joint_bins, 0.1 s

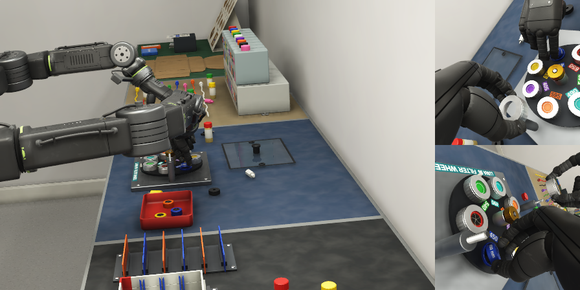R joints 92 24 -98 73 110 -42 -47, 631 -6 46, 29 4 -96, 12 99 8, 16, tips 13 25 105, 20 54 105, 5 53 105, -8 34 55, -18 32 50. L joints 99 33 -95 67 109 -58 -20, 652 133 115, 0 0 -100, -63 78 0, 29, tips 13 -18 105, 20 -59 106, 5 -59 105, -9 -36 47, -18 -35 43. Torso joints 625. Base. Camera -233 -1489 604, 52 80 -29, 83 -56 -7

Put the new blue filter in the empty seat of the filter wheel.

129 128 128 128 128 127 128 47 128 129 128 128 128 128 128 128 128 128 128 128 128 128 128 128 128 128 128 128 128 128 43 128 128 128 128 128 128 128 128 128 128 128 128 128 128 128 128 128 128 128
